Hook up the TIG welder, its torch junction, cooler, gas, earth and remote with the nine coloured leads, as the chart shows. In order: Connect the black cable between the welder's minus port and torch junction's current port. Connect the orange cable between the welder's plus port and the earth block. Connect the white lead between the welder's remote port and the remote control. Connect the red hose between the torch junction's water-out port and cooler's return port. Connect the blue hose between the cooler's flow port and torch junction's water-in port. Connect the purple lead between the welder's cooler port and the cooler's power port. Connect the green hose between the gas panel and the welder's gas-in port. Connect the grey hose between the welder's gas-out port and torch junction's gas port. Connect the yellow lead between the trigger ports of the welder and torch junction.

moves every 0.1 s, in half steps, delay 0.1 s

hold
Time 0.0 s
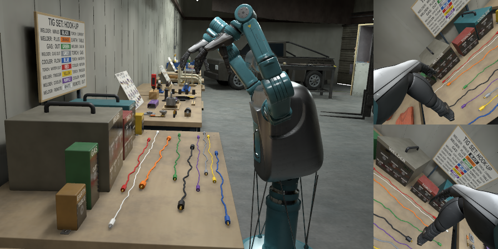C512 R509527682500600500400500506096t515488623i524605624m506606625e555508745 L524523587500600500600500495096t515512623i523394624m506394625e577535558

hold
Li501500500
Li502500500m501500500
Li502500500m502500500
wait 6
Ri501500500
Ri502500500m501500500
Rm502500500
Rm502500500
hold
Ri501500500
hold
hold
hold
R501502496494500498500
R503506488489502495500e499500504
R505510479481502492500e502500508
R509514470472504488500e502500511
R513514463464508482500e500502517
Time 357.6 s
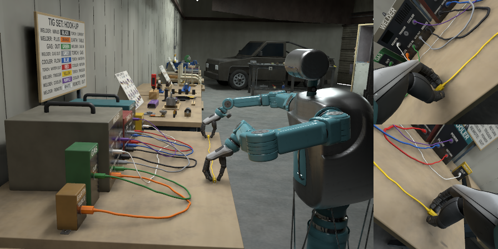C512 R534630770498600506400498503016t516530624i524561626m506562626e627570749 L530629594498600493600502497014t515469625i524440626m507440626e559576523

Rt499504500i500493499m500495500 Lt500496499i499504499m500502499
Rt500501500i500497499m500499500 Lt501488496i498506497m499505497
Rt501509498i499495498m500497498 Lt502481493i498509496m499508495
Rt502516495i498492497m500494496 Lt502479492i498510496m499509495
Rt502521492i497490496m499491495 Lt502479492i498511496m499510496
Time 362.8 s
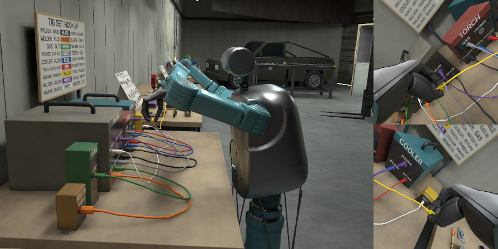C512 R471577786498600506400498503008t515533624i524556626m506557625e551570768 L465577620498600493600502497008t515466624i524443626m506443626e495541550

R498500474500490500500 L498500496498510499500
R496500453500482500500 L496500492497518498500
R494500435500474500500 L495500489497524498500
R492500419500466500500 L495500487497530498500
R491498411500464500500 L494498484494534498500
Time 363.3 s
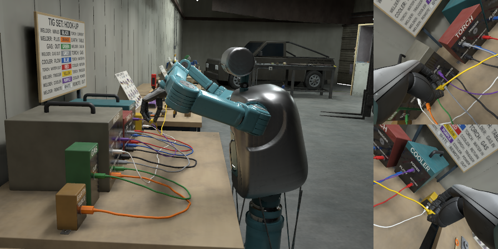C512 R470577777497600506400498491008t515533624i524556626m506557625e551571768 L464577618498600491599501485008t514467624i523444625m506443625e496543547

R490498408499464497500 L494498484494536498500
R490498408498462499500 L494500484495536497500
R492500409500462500500 L492500483495536497500i499511496m499510495
R492500409500462500500 L494498484495536497500
R490500408500462500500 L494498484495536497500
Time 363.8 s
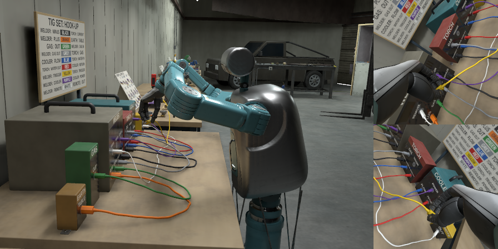C512 R467576753496600506409498458008t515533624i524556626m506557625e544574766 L462576614496599487589497454008t514467624i524444625m506443625e498547539

R490498408498462499500 L493500485495536497500
R492498409498464499500 L494500484495534497500e507506486
R491500407500464500500 L494498484495534497500e507506486
R490500408500462500500 L494498484494536498500e504508491
R490500408499462497500 L492500483494536498500e503508492
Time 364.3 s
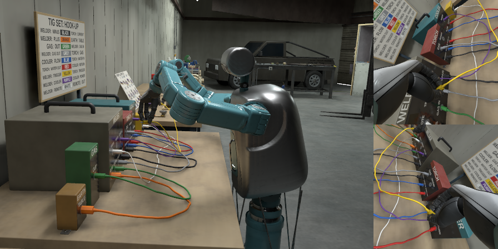C512 R465576728494600504429499430008t515533624i524556626m506557625e531577760 L461576610494598483569492428008t514467624i525444626m506443625e500550534

R490500408499464497500 L491500484495536497500
R490498408500462500500e450494463 L494498484495536497500
R490500413500462500500e459486467 L494500484495536497500
R484504417500464500500e457490461 L489504485494536498500t503479493
R476514425500464500500e454498454 L483510486492534497500
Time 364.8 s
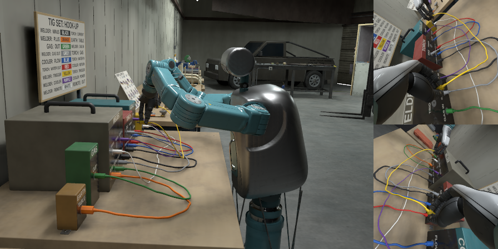C512 R462576704494600503457500410008t515533624i524556626m506557625e517576750 L459576605491598481541486410008t514467624i525444626m506443625e501552533

R464524436498462499500 L475516487493534495500
R457530453498464499500 L468520490495534497500
R452534467499468502500 L467522492494530498500
R460530480499476502500 L473520494496524499500
R472522488500484500500 L481514496497516501500
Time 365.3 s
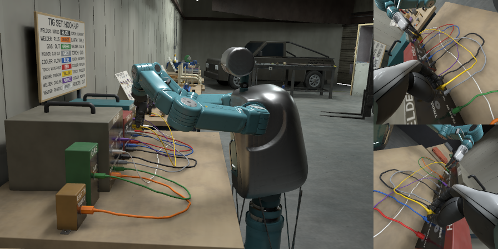C512 R453582689494600501489500401008t515533624i524556626m506557625e506576737 L452580602487597479512480403008t514467625i525444626m506443625e498555537

R485512494 L489506498498508499500
L496502499
R499500502501500503500
hold
R500500500500500500500
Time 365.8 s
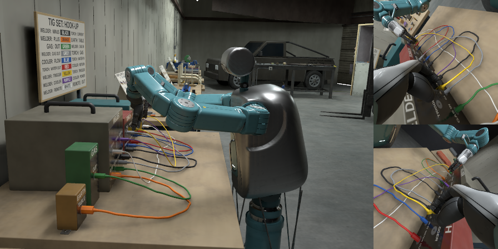C512 R449585687494600500496500400008t515533624i524556626m506557625e503576733 L449582601486597479504479402008t514467625i525444626m506443625e496556539

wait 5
R503498499 L502500501
Lt504479492i497511496
hold
hold
hold
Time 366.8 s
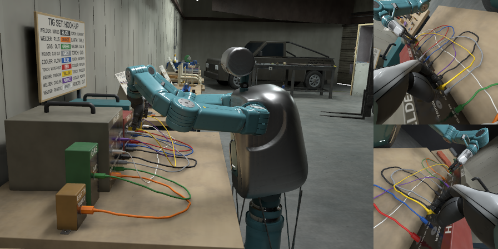C512 R449585687494600500496500400008t515533624i524556626m506557625e503576733 L449582602486597479504479402008t515467624i525444626m506443625e496556539

L497512498
L492530494500498500500
L485548490500496500500
L481558489502494501500
L478558490
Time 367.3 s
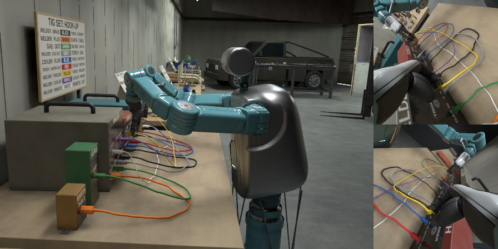C512 R449585687494600500496500400008t515533624i524556626m506557625e503576733 L447588600487597479506479402008t515467624i525444626m506443625e497559538

L478550492500496500500
Rt502521493i497488495m500493497 L479530495e498506503
L480512498
L481502499
L486500500
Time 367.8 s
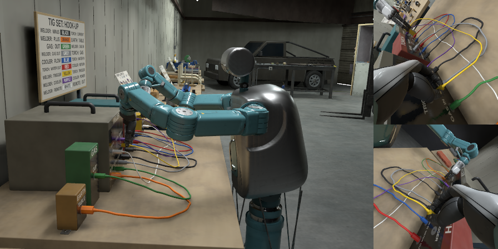C512 R449585687494600500496500400008t515533624i523556626m506557625e503576733 L442598599487597479509479403008t515467624i525444626m506443625e496564538

hold
hold
hold
L493500500
L487500501
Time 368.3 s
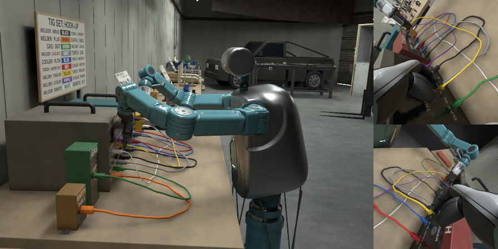C512 R449585687494600500496500400008t515533624i523556626m507557626e503576733 L440598599487597479508480402008t515467624i525444626m506443625e496564539

L488500499
hold
hold
Lt501484495i497509497m500507497
L497498498t500495499i499503499m500503499
L499498497t500501500i500499500m500499500
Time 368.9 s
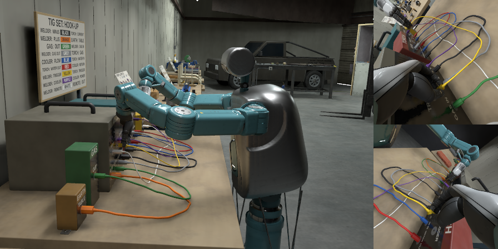C512 R449585687494600500496500400008t515533624i523556626m507557626e503576733 L439598599487597479508480402009t516467624i525443626m507443625e495564540

L501500498t500501500
L503502499500504500500t500502500i500498500m499499500
L506502499500510500500t500502500i500498500m500498500
L506500499500516500500t500505499i500493499m500494499
L506500499502518501500t500503499
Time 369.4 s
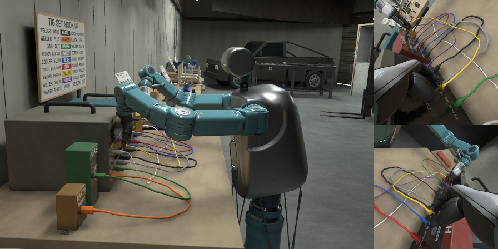C512 R449585687494600500496500400008t515533624i523556626m507557626e503576733 L439598598486597479505480402014t516470625i525441626m506440626e495564539

L506502499501518503500t500501500i499496500
L505504496499516502500i499499500
L505502496500514500500
L504502498500512500500t499499500
hold
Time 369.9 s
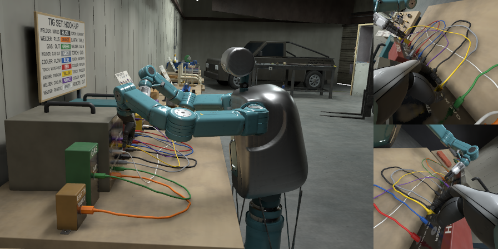C512 R449585687494600500496500400008t515533624i523556626m507557626e503576733 L441599598482597482490480403022t516472624i524435625m506435625e495565539

hold
hold
Lt500495500i500505500m500504500
hold
Li500505500m500504500
Lt500496500i500505500m500504500
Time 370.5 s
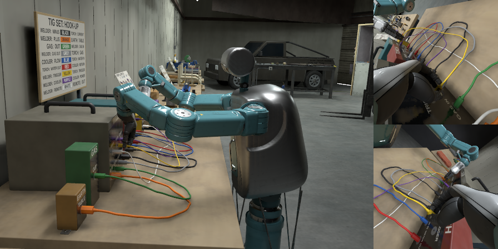C512 R449585687494600500496500400008t515533624i523556626m507557626e503576733 L441599598481597482488480403015t515468624i524439625m506438625e495565539

Lt500496500i500505500m500504500
Lt500501500i500501500m500504500
Lt500495498i499503498m500501499
Lt502484495i498507497m499505497
Lt503475490i498512495m499509495
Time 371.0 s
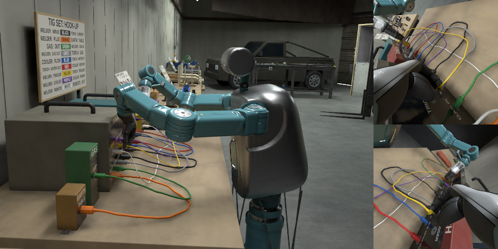C512 R449585687494600500496500400008t515533624i523556626m507557626e503576733 L441599598481597482488480403010t515467625i524442626m507441625e495565539

Lt503474489i498513495m499511495
L500498500t502476490
L499496502t502479492i497511496m500509496
L494496501t501483494i497509497m500507497
L491498499m500508497
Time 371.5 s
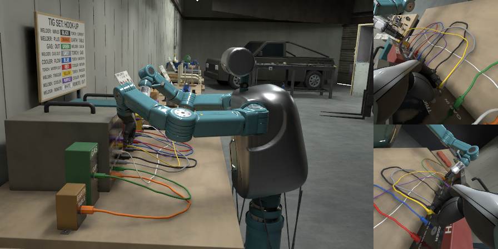C512 R449585687494600500496500400008t515533624i523556626m507557626e503576733 L441598598481597482488480403007t516464624i524443625m506442625e495565539

L488498497t502480492i498511496m499509496
L485500497t502478491i498513495m499511495
L483500496t502476490i497514495m499512494
R497502501 L483500496
L485500494i496515494
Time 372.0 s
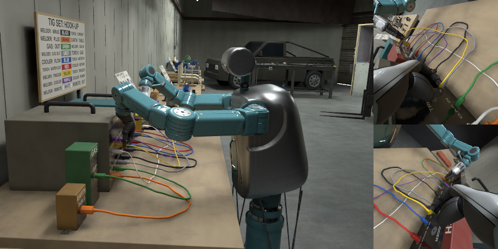C512 R450585687493600500496500400008t515533624i523556626m507557626e503576733 L440598598482597482487480403007t517463624i525442626m507441625e495565541

L483500493t500478490
hold
L489500498
L488500499
hold
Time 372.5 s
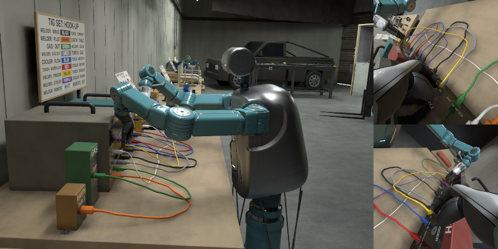C512 R449585687493600500496500400008t515533624i523556626m507557626e503576733 L439598598482597482487480403006t517462624i525441626m507440625e494565542

hold
L496502499
L502502501
Ri499489495m499492496 L504502501
L506500502
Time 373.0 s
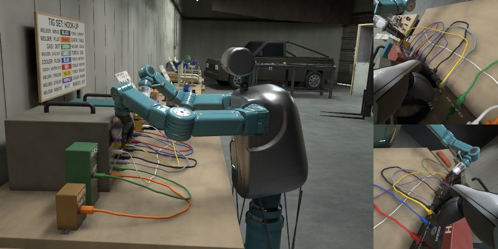C512 R449585687494600500496500400008t515533624i523556626m507557626e503576733 L439598598482597482487480403007t516463624i524442626m507441625e494565541

L506500502
hold
hold
R497514501 Lt501487496i499507498m500506498
R493530500500502500500 L505498503t501500500i500499500m500501500
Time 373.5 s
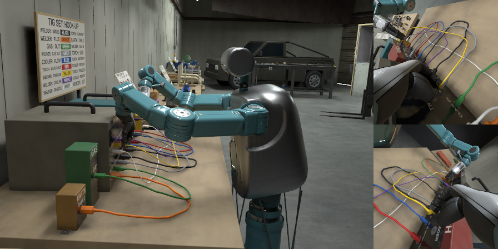C512 R449585687494600500496500400008t515533624i525556626m506557625e503576733 L439598598481597482488480403007t515464624i524443625m506441625e495565540

R486548500 L509488504t500501500m500499500
R482558498500502500500 L515474506t500501500i500498500m500498500
R480558498 L526458508t500501500i500498500m500498500e506474492
R478550500500502500500 L539446510t500504500i500494500m500495500
R478530500 L558440511t500508500i500491500m500493500
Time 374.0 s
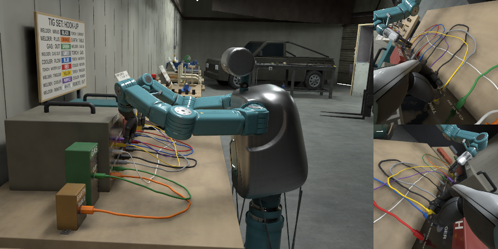C512 R445597687494600500495500400008t515533624i525556625m506557626e504582732 L443593599481597482488480403011t515466624i524441625m507439625e495562539

R481512499 L571442510i500493500
R483500500500500500500t504521492i497490496 L572454508
R486500500 L566466506
L550478505
R497498501 L532486503
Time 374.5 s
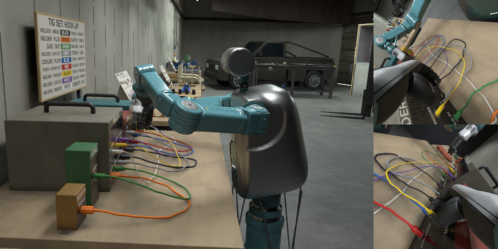C512 R440601687494600500494500400008t516533624i525556626m506557625e502582729 L460580601481596482488479403026t515474624i524432625m507432625e499557534

L516496501
L504500501
hold
hold
hold
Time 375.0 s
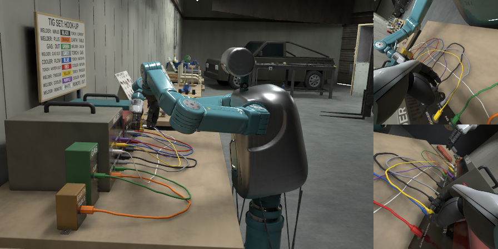C512 R440601687494600500494500400008t516534624i525557626m506557625e502582729 L464578602481597482488480403026t515474624i524432625m507432625e500556533

R496502499
R493502500
hold
Rt501520493i497488496
hold
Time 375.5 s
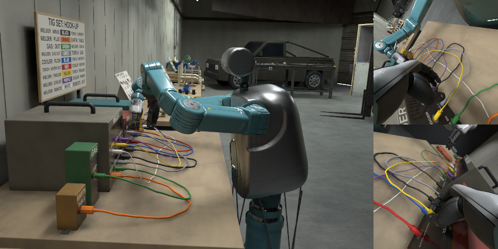C512 R439601687494600500494500400008t517534624i525557626m506557625e502581728 L464578602481597482488480403026t515474624i524432625m507432625e500556533

hold
R494500501
R492500502
hold
hold
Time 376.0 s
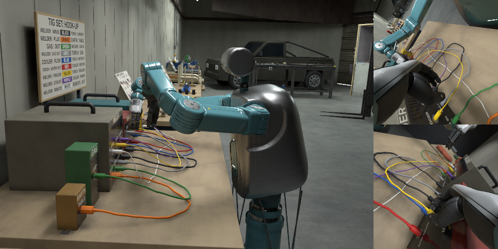C512 R439601687494600500494500400008t517534624i525557626m506557625e501581728 L464578602481597482488480403026t515474624i524432625m507432625e500556533

hold
Rt500510497i499494498m500495498
R499500502t501500500i500499500m500499500
R500500500t500499500i500501500m500501500
R502502501t500499500i499502500m500502500
R504502501500496500500t500499500i499502500m500502500
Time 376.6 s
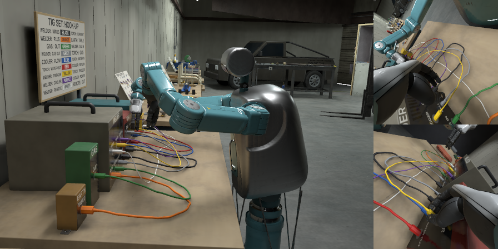C512 R439601687494600500494500400012t517531625i525558626m506558626e501581728 L464578602481597482488480403026t515474624i524432625m507432625e500556533

R504502501499492502500t500498500i500503500m500503500
R504502501501490503500t499495499i500507499m500506499
R506504502501488503500t499497500i500505499
R506504502501486503500t499500500m500503500
R503504502501486503500t499501500
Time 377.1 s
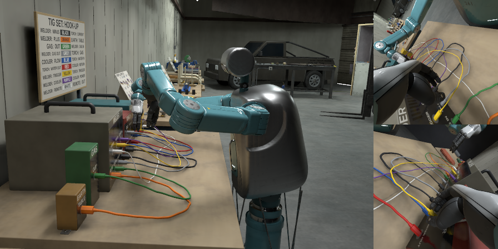C512 R440602687492600500503500400022t516528624i524565626m506565625e502581728 L464578602481597482488480403026t515474624i524432625m507432625e500556533

R503502502499490502500
R503500499499492502500i499500500
R502500501
hold
hold
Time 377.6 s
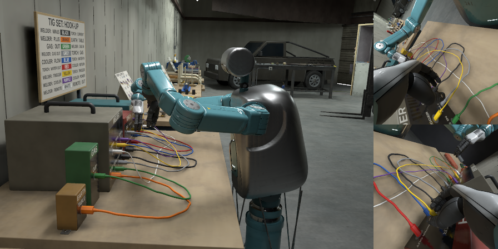C512 R441602687490600499510500401021t515529624i523565625m506565625e501581728 L464578602481597482488480403026t515474624i524432625m507432625e500556533

hold
Rt500504500i500495500m500495500
hold
Rt500504500i500494500m500494500
Rt500504500i500494500m500494500
Ri500494500m500494500
Rt499500500i500499499m500499499
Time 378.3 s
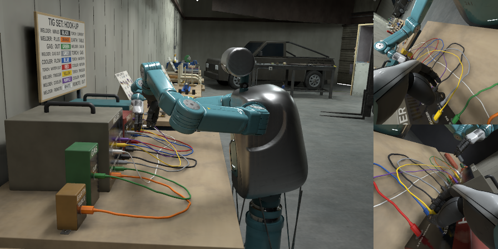C512 R441602687491600499510500401011t516533624i524559626m507559626e501581728 L464578602481597482488480403026t515474624i524432625m507432625e500556533

Rt501510497i499496498m499495497
R500502500t502520492i498492496m499491494
Rt503526490i498488496m499488494
Rt502524490i498489495
Ri498488495m499487494
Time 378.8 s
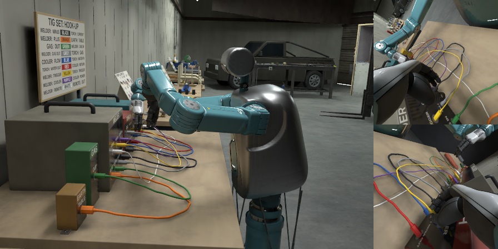C512 R441602687491600499510500401007t516535624i524557625m506558625e501581728 L464578602481597482488480403026t515474624i524432625m507432625e500556533

R499498502
R496498502
R492498502t502521492i497489496m500488495
R489500502t502523491i497488496m500487494
R486500503t502524490
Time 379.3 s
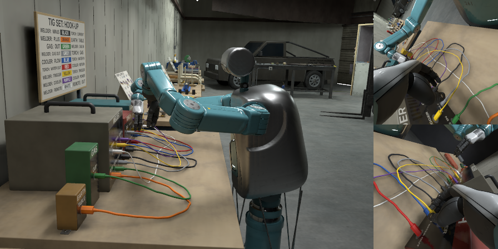C512 R440602688491600499510500401006t516536624i524557625m506558626e501581728 L464578602481597482488480403026t515474624i524432625m507432625e500556533

R485500504i497487495m499486493
R483500503
R482500505
hold
hold
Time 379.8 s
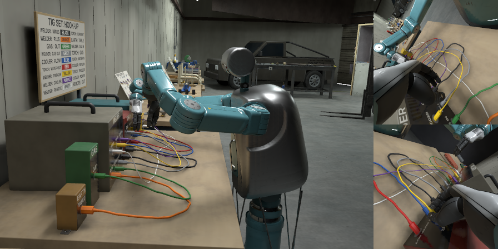C512 R439602688491600499511500401006t517537623i525558626m507559626e500579726 L464578602481597482488480403026t515474624i524432625m507432625e500556533

R489502502
hold
hold
R496502499
R503502499
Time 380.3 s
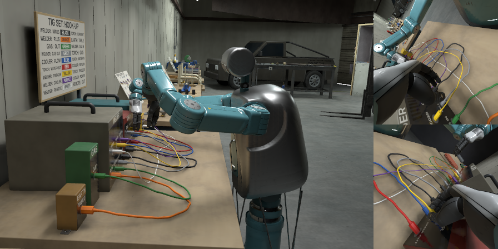C512 R439602688491600499511500401006t517537623i525558626m507559626e500579726 L465578602481597482488480403026t515474624i524432625m507432625e500556533

R506502499
R507500497
hold
hold
Ri497487495
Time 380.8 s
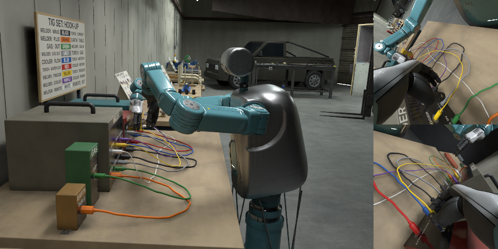C512 R439602688490600499510500400006t515536624i524557625m506558626e501581727 L464578602481597482488480403026t515474624i524432625m507432625e500556533

Rt502516494i498492497m500491495
Rt500501499i499503499m500502498
Rt500491500i501510500m500509499
Rt500490501i501511500m500510500
Rt500490501i500509501
Rt500496500i500503500m500503500
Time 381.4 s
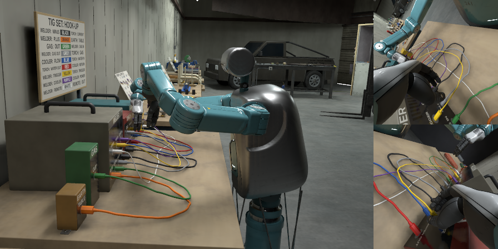C512 R440602687490600499510500400024t515528624i524566625m507567625e501581727 L464578602481597482488480403026t515474624i524432625m507432625e500556533

Rt500499500
Rm500499500
R504488501
R513474499
R527456499
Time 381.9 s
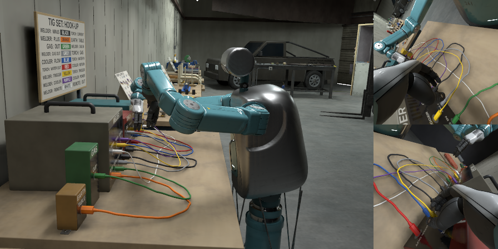C512 R440600687491600499510500401028t515525624i524568625m507568625e501581727 L464578602481597482488480403026t515474624i524432625m507432625e500556533

R539444500e512484525
R556440500e518484534
R570442497e524482546
R574454498e527488545
R567466498e524494536
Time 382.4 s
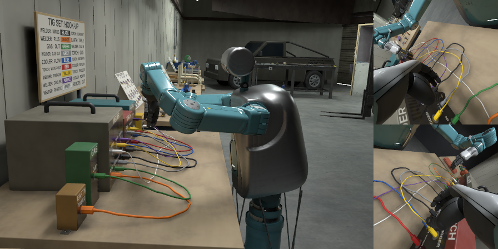C512 R454586687490599499510500400027t515525624i524568625m507568625e505577735 L464578602481597482488480403026t515474624i524432625m507432625e500556533

R552476499
R532486500
R514496500
R506500499
hold
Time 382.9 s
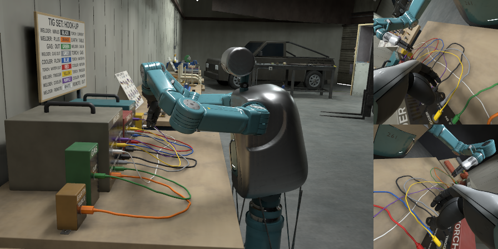C512 R464582687490600499510500400027t515525624i524568625m507568625e509576741 L464578602481597482488480403026t515474624i524432625m507432625e500556533

hold
hold
R514494500t500494500i500506500m500506500 L513492499t500506500i500494500m500494500
R533486498t500489500i500512500m500512500 L527484499t500511500i500489500m500489500
R552476499t500487500i500514500m500514500 L542476499t500514500i500486500m500486500
R562472499 L547474498e515480486
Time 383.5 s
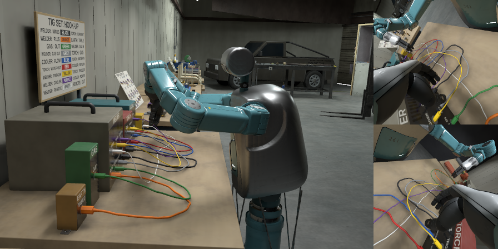C512 R469580686490600499510500400043t515518624i524577625m507576625e510576742 L468576602481597482488480403042t515481624i524424626m507424626e501555532

R553478497t500495500 L540478498
R536486498 L528486498
R517494500 L513494499
hold
hold
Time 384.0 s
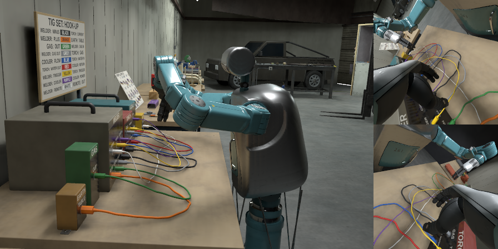C512 R479575686490600499510500400057t515511624i524583625m507583625e514575746 L476572601481597482488480403057t515489624i524417625m507417625e503552529

hold
L500500500
hold
hold
hold
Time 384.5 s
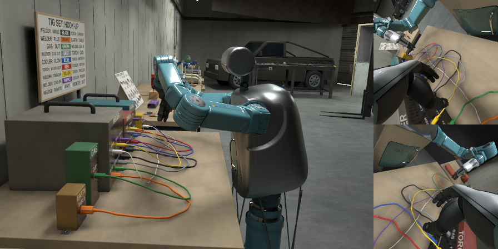C512 R479575686491600499510500401057t515511624i524583625m507583625e514575746 L476572601481597482488480403057t515489624i524417625m507417625e503552529

hold
hold
hold
hold
hold
